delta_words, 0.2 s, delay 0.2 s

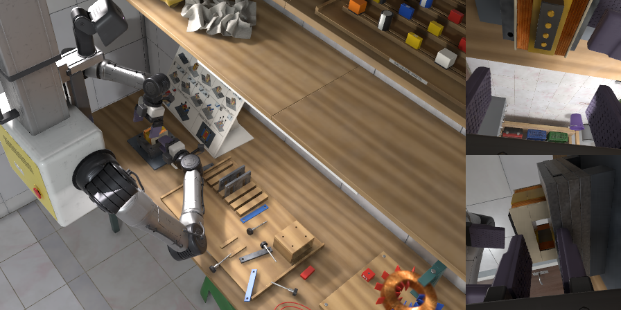R -204 1471 1369, -63 11 77, 7 99 -8, 28. L -267 1397 1383, -26 94 -22, 64 0 -77, 94. Base. Camera 1544, 3 74 67, 100 -3 0

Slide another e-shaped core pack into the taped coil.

R right 11 up 3 near 14 tipright 1 L left 7 up 5 away 8 B500500500
